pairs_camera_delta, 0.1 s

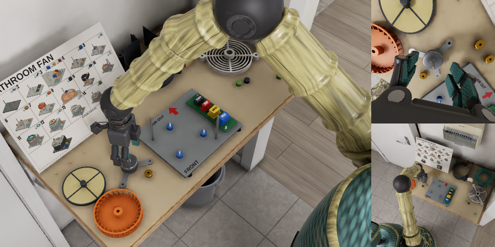R -177 84 1256, -1 60 80, 24 -78 58, 70. Base. Camera 2008, 0 -60 -80

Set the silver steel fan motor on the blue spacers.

position x=+1 y=+15 z=+22 rotation rx=+0.0 ry=+0.1 rz=-0.1 | base forward=+0 left=+0 turn_left=+0.0
